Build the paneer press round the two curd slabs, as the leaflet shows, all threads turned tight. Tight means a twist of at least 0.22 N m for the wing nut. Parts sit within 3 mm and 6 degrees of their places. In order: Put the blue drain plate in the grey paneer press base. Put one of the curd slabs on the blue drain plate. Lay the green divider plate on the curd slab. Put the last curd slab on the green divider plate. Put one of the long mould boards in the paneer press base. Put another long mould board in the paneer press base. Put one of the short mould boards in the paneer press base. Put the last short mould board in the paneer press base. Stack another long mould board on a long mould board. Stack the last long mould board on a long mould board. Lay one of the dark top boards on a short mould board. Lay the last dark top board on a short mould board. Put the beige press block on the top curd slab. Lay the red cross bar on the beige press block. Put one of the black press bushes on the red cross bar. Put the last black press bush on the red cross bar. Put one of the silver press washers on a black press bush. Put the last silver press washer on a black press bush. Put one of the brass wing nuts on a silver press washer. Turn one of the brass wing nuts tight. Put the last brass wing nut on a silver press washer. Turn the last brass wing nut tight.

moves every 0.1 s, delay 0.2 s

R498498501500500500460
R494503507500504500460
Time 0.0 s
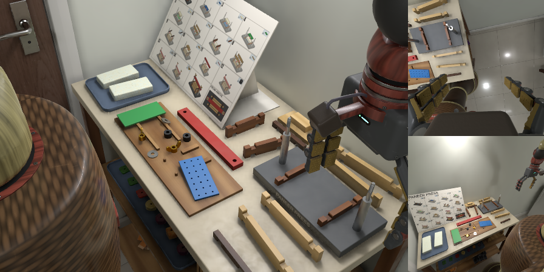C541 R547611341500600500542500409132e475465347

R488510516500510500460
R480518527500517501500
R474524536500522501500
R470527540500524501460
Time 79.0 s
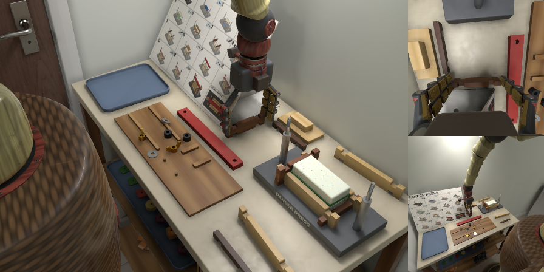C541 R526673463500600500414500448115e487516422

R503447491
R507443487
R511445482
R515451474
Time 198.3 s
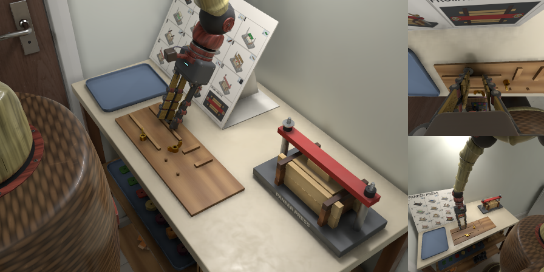C541 R478674466459589481552506415032e476522434

R503499501
R502498500
R500495499
R499492498
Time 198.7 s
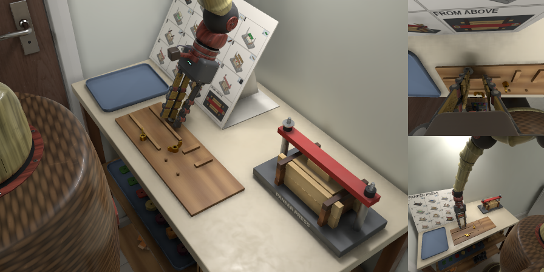C541 R480674468459589481552506415032e476523434

R499492498
hold
hold
hold
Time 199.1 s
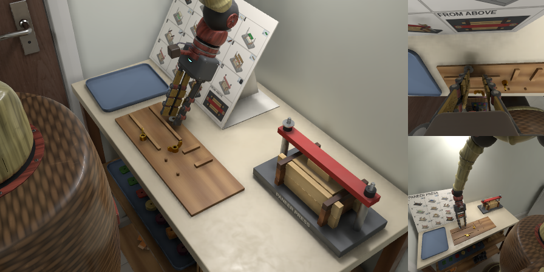C541 R480672467459589481552505415032e476521433

hold
R499496500502500497500
R498493502504499493500
R497488504507499489500
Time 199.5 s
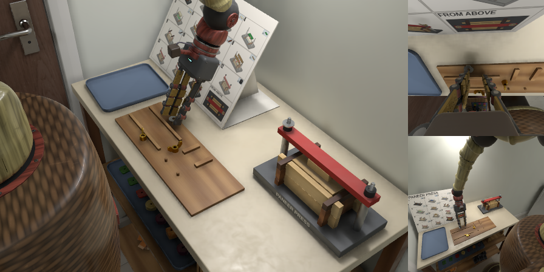C541 R480672468460590481552505415032e475520433

R497487504508499487500
R497486505509499485500
R498487505508499485500
R498487506507499486500
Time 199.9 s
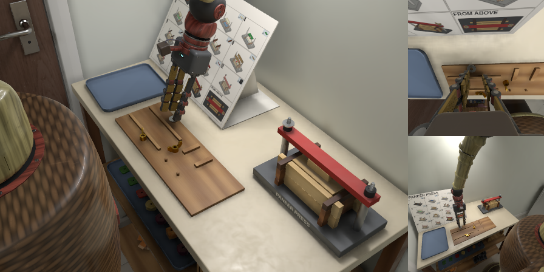C541 R479668470475596489554505416032e468509431

R498489504506499487500
R499494503504499489500
R499500502503499492500
R499507501
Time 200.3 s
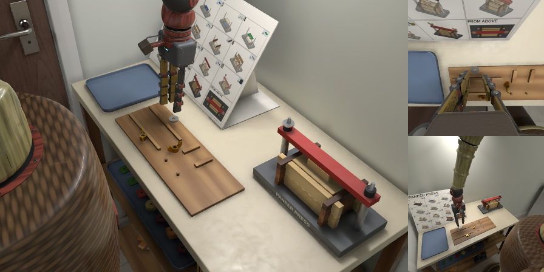C541 R478664472496600499556501417032e459501429

R499510500
R499507499500500499500
hold
hold
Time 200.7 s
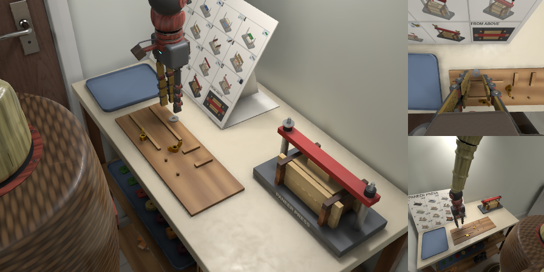C541 R478668473500600500556500417032e458504431

hold
R500496498501504500500
R500494499501508500500
R500492499500512500500
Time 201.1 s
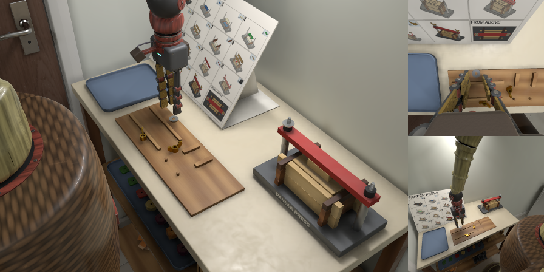C541 R478668473500600500556500417032e458503431

R500491499500515499500
R500491499501516499500
R499491498501514499500
R499495498500511499500
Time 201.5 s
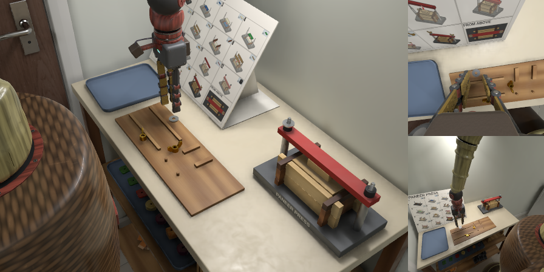C541 R478665473501600501537500407032e457501430

R500501499500508499500
R500508499500505500500
R500511499
R500507498500501500500
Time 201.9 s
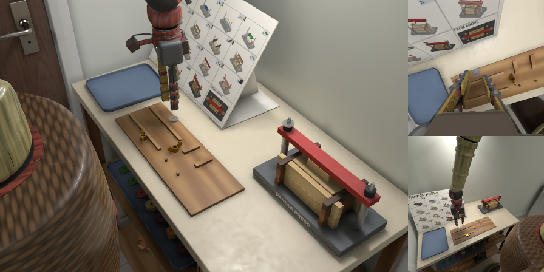C541 R478665473502600500525500403032e457501430

hold
hold
hold
R500508499500500502500
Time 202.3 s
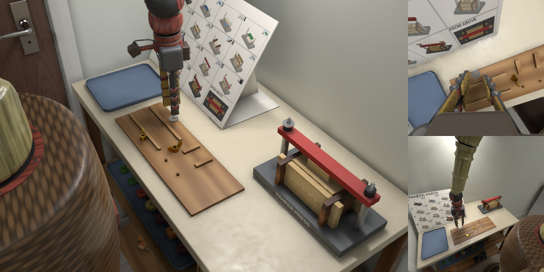C541 R479668473502600500524500403032e457503431

R501517500499500503500
R501519499
R501513500500500501500
R499508498
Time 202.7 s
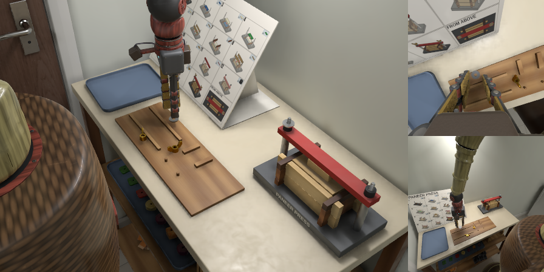C541 R479672473499600499524499403032e460508433

R499505498
hold
hold
R499500499500500500487
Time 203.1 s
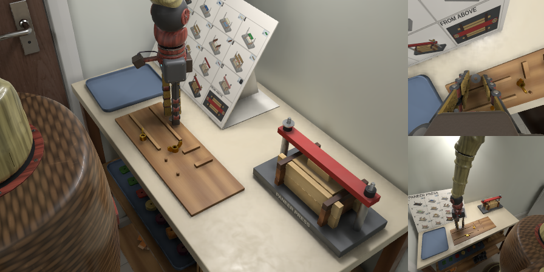C541 R479676473499600499524500403032e461511434

hold
hold
hold
hold
hold
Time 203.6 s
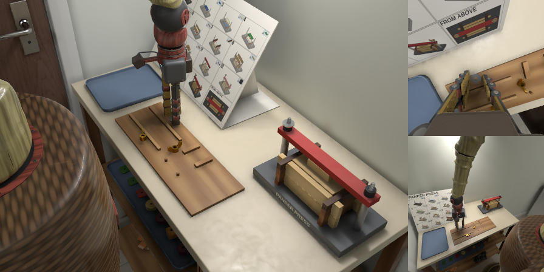C541 R479676473499600499524500403025e461511434

hold
hold
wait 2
R501488497
R504477495
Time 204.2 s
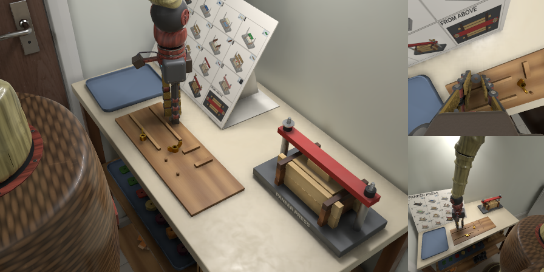C541 R479676473499600499524500403024e460511434

R513472488
R521476477
R530478469500500500500
R535479466
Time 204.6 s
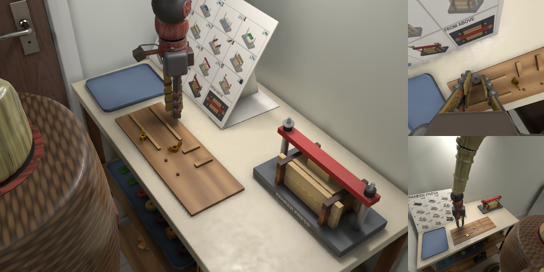C541 R484668468499600500524500403024e463503428

R537479464
R536479463
R536479463
R536479463
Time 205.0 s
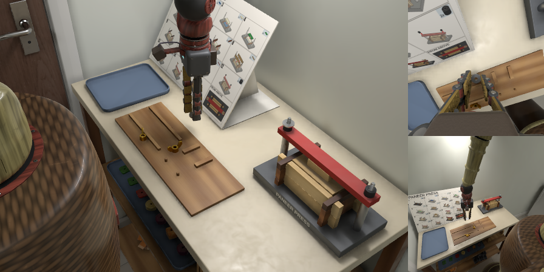C541 R499659454499600500524501403024e471495416

R537479464
R537479464
R537479464
R538479464
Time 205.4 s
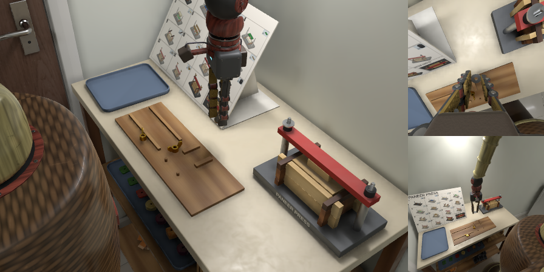C541 R514651439499600500524501403024e477489404

R538479463
R538479463500500499500
R537479464
R537479464
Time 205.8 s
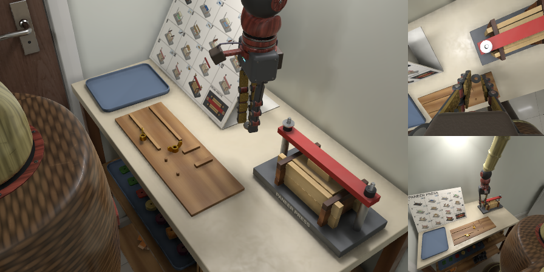C541 R529643424499600501524501403024e483485392

R537479464
R538479464
R538479464
R537479463
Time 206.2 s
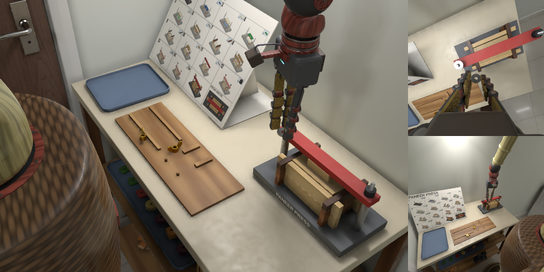C541 R545635409499600501524501403024e487482382

R537479463
R537479464
R536480465
R534481467
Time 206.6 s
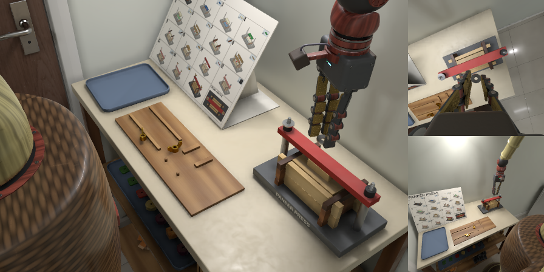C541 R558628396499600501524501403024e491481372

R528487472
R520494479
R511503487
R505509494
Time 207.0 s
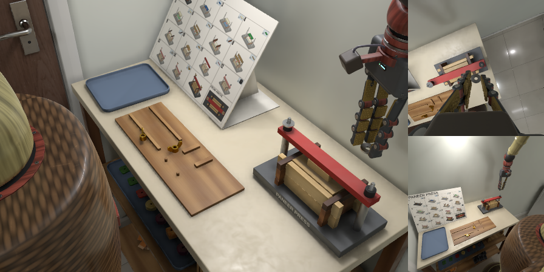C541 R571622383499600501524501403024e495482366

R501510498
R500507500
R499504501500500499500
R498503500
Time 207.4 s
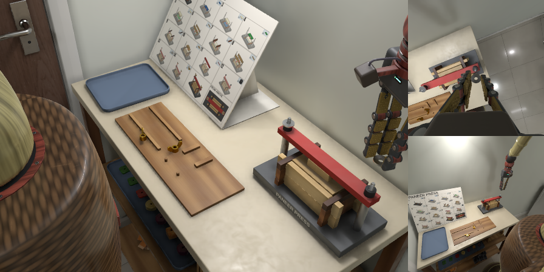C541 R574626380499600500524500403024e498485366

R498501500
hold
hold
hold
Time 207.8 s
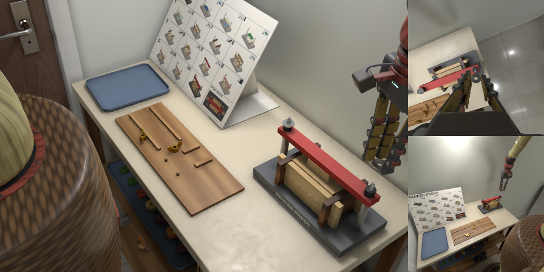C541 R574628380500600500524500403024e498485366

hold
hold
R499498501
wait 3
R500509500
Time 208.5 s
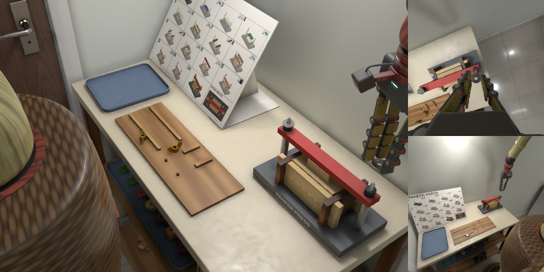C541 R574627381500600500524500403024e498485366

R501520501
R500525501
R500520500
R499513499
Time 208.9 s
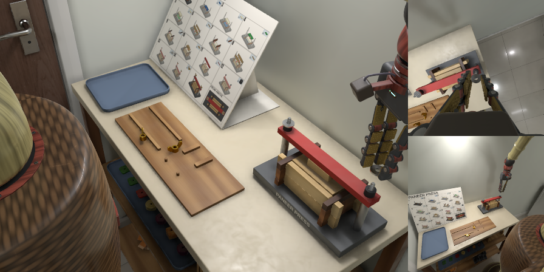C541 R574634381499600500524500403024e502490367

R498507499
R498503500
R498502500
R499502500
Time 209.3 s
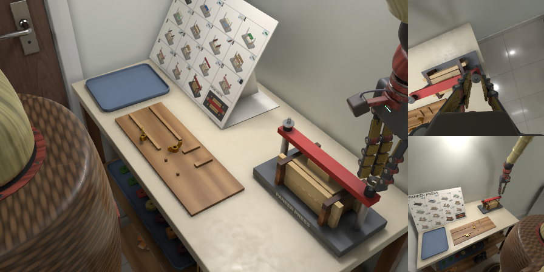C541 R574639381500600500524500403024e503492367

hold
hold
hold
hold
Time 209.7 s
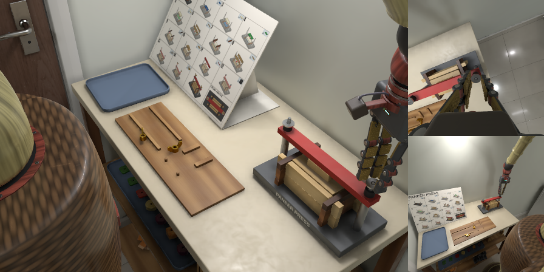C541 R574640381500600500524500403024e504493367

hold
R499499500
R499501500
R499505500
R499507500
R498506500
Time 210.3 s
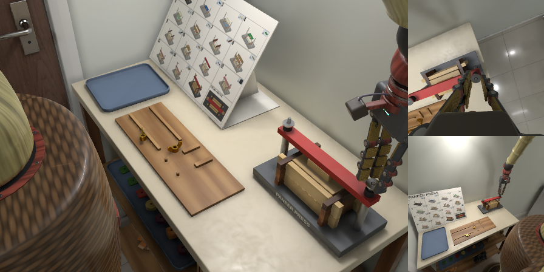C541 R574642381500600500524500403024e504494367

R498504500
hold
hold
R499500499500501500510
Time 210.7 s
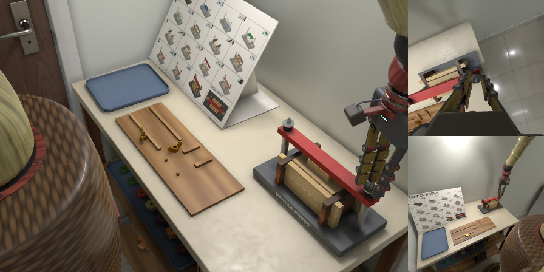C541 R574643381500600500524500403023e505495367

R499499499500501500508
R499499499500500500500
hold
hold
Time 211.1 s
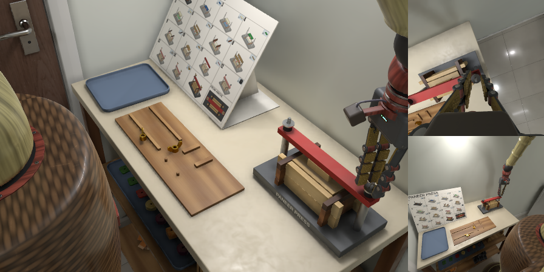C541 R574644381500600500524500403026e505495367

hold
hold
hold
R498486500500500500491
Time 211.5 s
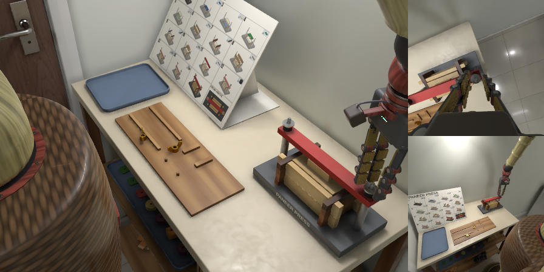C541 R575644381500600500524500403032e505495367

R497475501
R493473504
R485483509
R474495516
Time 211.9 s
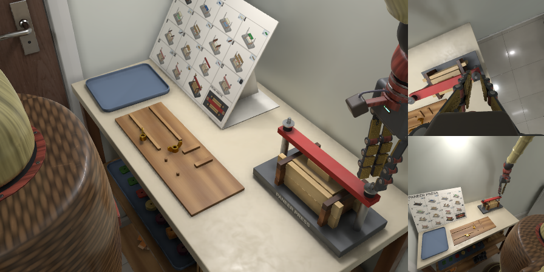C541 R573637382500600500524500403023e501490367

R465504523
R456510527
R454510529
R453510529
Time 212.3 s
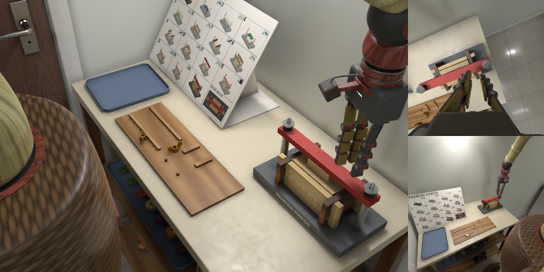C541 R561637390500600500524500403023e496486372

R453510528
R453511528
R454510528501501500500
R454510528
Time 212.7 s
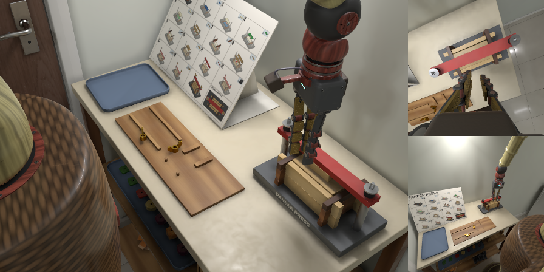C541 R539643404500600500524499403023e489484380

R454510528
R453511528
R454510528
R454510528
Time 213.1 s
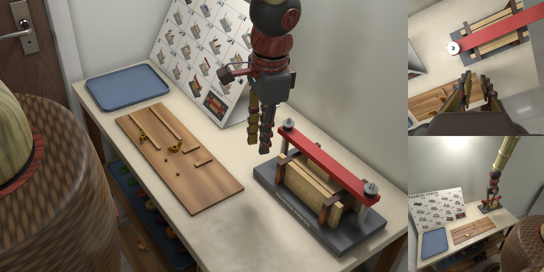C541 R523647415501600500523499403023e481484390

R454511528
R454511527
R454510527
R454510528
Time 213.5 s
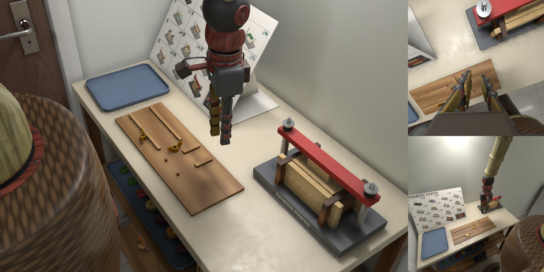C541 R504652428501600500523499403023e473486401

R455511527
R461512523
R469513519501501501500e489513524
R481514512e497514519
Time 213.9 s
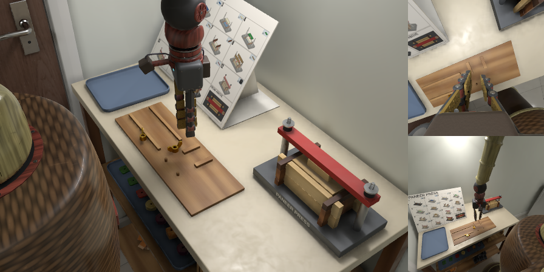C541 R486658439501600499523499403023e464489411

R492514505e502515514
R498509500e504511507
Re502505503
R500498499
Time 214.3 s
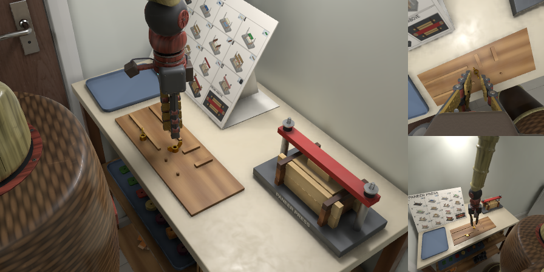C541 R481664443500600500522500402023e464494417

hold
hold
hold
hold
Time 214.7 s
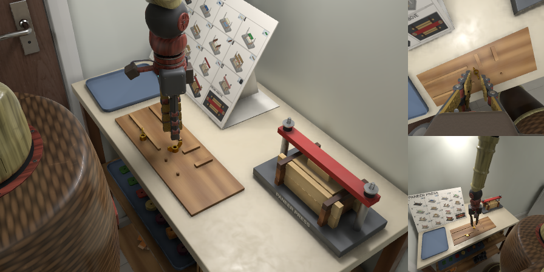C541 R481664443500600500522500402023e464494417

R501498498
hold
hold
hold
R499499499500495500504
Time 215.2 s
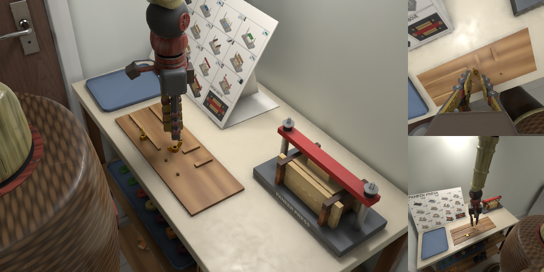C541 R481663443500600500522500402023e464494417

R499499499500490500500
R500499499500485500500
R500498499500482500500
R500498499500482500500
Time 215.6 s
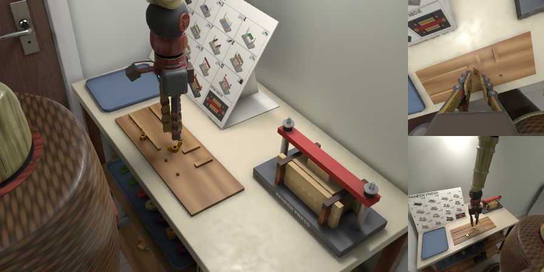C541 R481664443500600500534500406024e464494417

R499498499500483500500
R499498499500487500500
R499498499500491500500
hold
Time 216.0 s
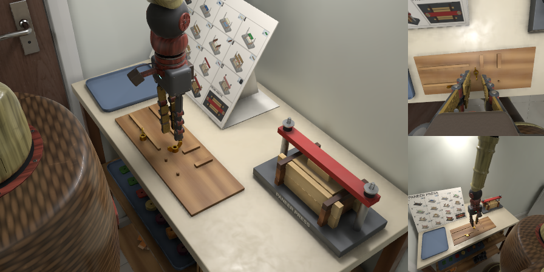C541 R481664443500600500555500417027e464494417

hold
hold
R500508498500499500500
R500517498500498500500
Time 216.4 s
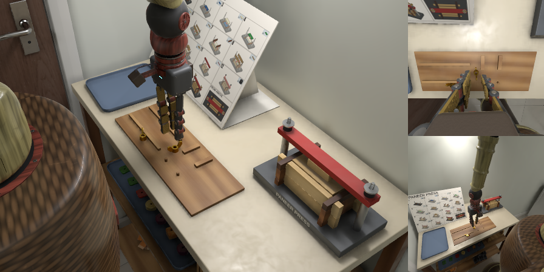C541 R481664443500600500558500419027e464494417

R499519498
R500513499
R499510499
R499508499
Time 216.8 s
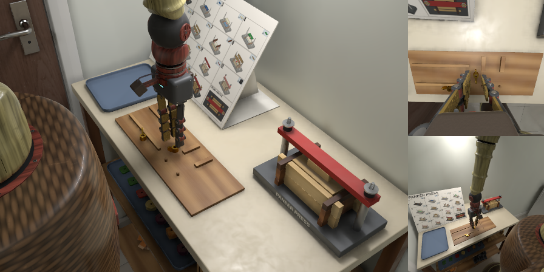C541 R481671443500600499560500420027e466500420

R499508498
R500508498
R500506499
R500503500
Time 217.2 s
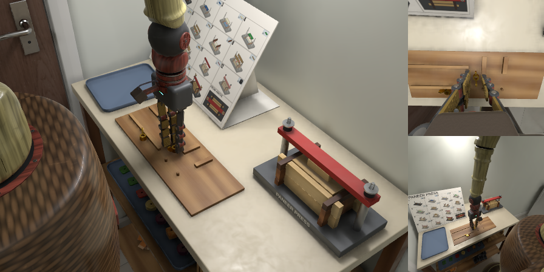C541 R481675443500600499560500420027e467504421

hold
hold
R500499499501500500483
hold
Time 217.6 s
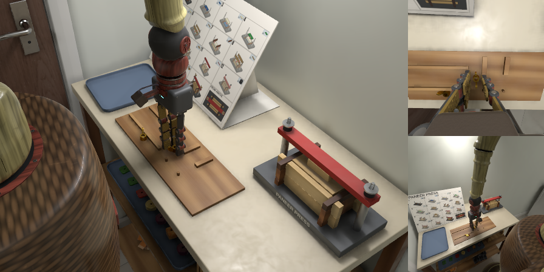C541 R481676443500600499559500420027e467505422

hold
hold
hold
hold
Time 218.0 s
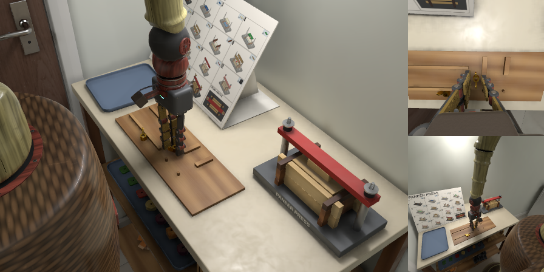C541 R481676443500600500559500420020e468505422

hold
hold
hold
hold
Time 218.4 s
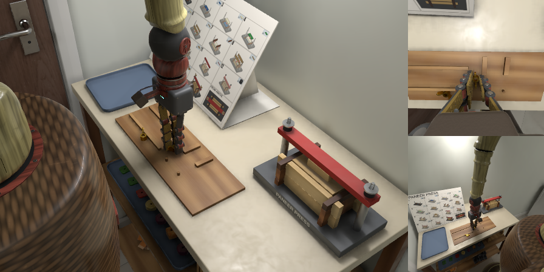C541 R481676443500600500559500420015e468505422

hold
hold
R499498498
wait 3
R501486498500499500500
R505474497500496500500
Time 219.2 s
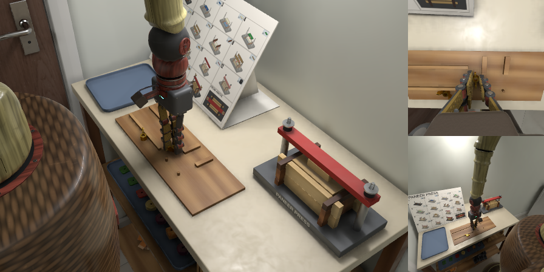C541 R481676443500600500560500420015e467505422

R518467495500489500500
R530468492500482500500
R541469491500476500500
R545469490499473500500
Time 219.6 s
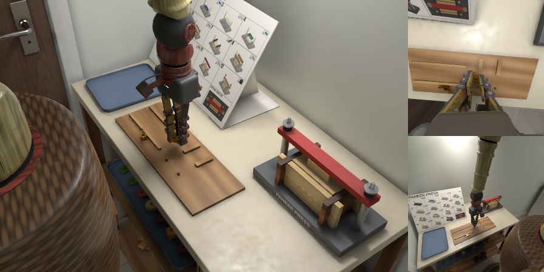C541 R490663440500600501573501432015e469495415

R547469489499472499500
R547468489500472499500
R547468489500472499500
R547468489499472499500
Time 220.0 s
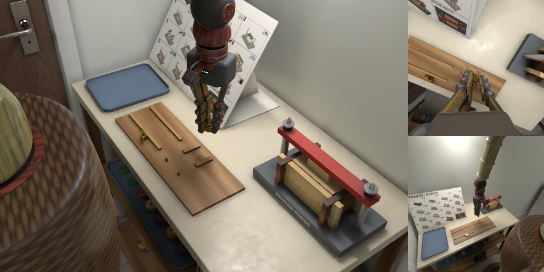C541 R509651436499600501594501466015e475488404

R547469488499471499500
R548468489500471499500
R546469489500472499500
R543471490499474499500
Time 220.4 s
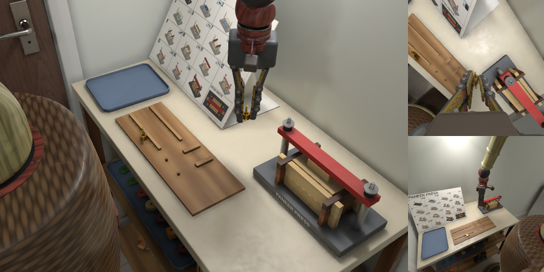C541 R526640432500600501600500501015e479483396

R535479491499479499500
R527487493500484499500
R516499496500490500500
R508507497500495500500
